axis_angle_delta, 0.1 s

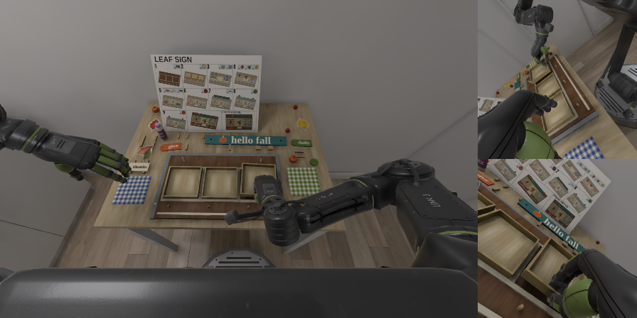R 325 -63 859, 18 2 -98, 98 3 18, 0, tips 15 39 124, 22 53 125, 7 52 124, -10 43 56, -22 42 51. L 317 362 990, 0 0 -100, 1 100 0, 96, tips 15 12 123, 21 -106 124, 4 -106 125, -13 -107 122, -28 -104 102. Base. Head 0 56. Camera 93 3 1408, 56 0 -83, 0 -100 0

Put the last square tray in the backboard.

right position: 0.0 -0.1 -0.8; rotation: -0.02 0.02 1.00 2.5; thumb: 0.1 2.4 -1.0; index: -0.2 -1.1 -0.5; middle: -0.2 -1.3 -0.8; ring: 0.0 -0.1 0.0; little: 0.0 0.0 0.0
left position: 0.0 -0.1 0.0
base: 0.0 0.0 0.0
head: 0.1 0.1
